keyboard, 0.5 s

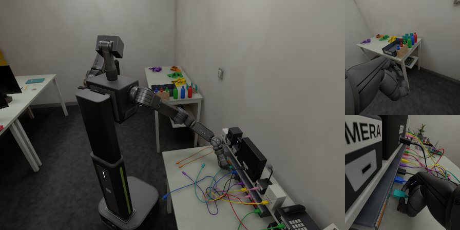R 380 959 850, 45 89 0, 0 0 -100, 5, tips 10 26 90, 15 50 92, 5 38 53, -8 36 47, -18 35 43. L -434 718 1496, 45 87 -21, -42 -1 -91, 4, tips 15 -27 91, 15 -51 92, 6 -36 62, -8 -34 56, -18 -33 50. Base. Camera 980, 0 53 85, 100 -1 0

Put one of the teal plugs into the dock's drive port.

R> d3 w1 l1 x5 thumb 2 9 -8 index 2 -9 -9
